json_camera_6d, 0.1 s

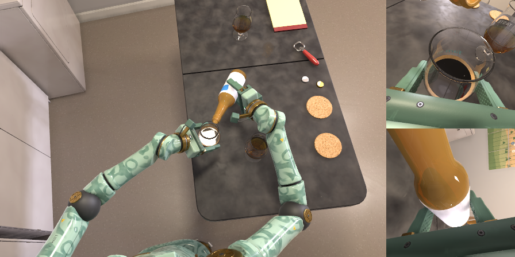R 139 -140 1062, -49 -58 65, -24 -62 -74, 59. L 62 28 1079, 77 -14 63, 43 83 -35, 81. Camera 1088, -4 -37 -93
{"right": {"position": [0.139, -0.140, 1.062], "rotation": [-0.834, 0.525, -0.167, -0.244, -0.625, -0.742], "gripper": 0.059}, "left": {"position": [0.062, 0.028, 1.079], "rotation": [0.476, -0.534, -0.699, 0.430, 0.834, -0.345], "gripper": 0.081}}

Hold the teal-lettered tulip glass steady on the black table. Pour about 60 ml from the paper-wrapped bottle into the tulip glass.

{"right": {"position": [0.139, -0.141, 1.061], "rotation": [-0.835, 0.524, -0.169, -0.243, -0.625, -0.742], "gripper": 0.049}, "left": {"position": [0.062, 0.028, 1.080], "rotation": [0.477, -0.535, -0.698, 0.431, 0.834, -0.345], "gripper": 0.077}}
